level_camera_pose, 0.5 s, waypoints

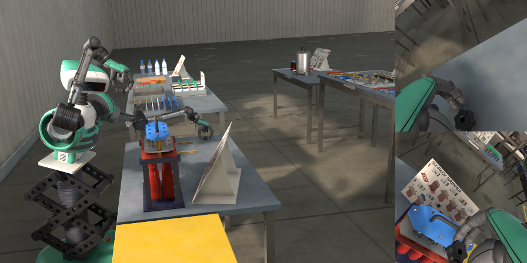R -341 291 1717, 0 100 -1, 100 0 8, 24, tips 15 26 124, 24 66 125, 6 66 125, -10 43 56, -22 42 51. L 10 781 2527, 0 100 -1, -92 0 -39, 54, tips 15 -13 124, 24 -81 125, 6 -81 125, -10 -40 67, -22 -39 60. Base. Camera 799, -2 28 96, 100 5 0
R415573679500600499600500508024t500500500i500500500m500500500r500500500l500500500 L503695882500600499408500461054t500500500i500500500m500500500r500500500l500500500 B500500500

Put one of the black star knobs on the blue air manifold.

R415573679500600499600500508009t501520494i499491497m500486494l501499501 L502695881500600499408500461044t500495500i500505500m500505500
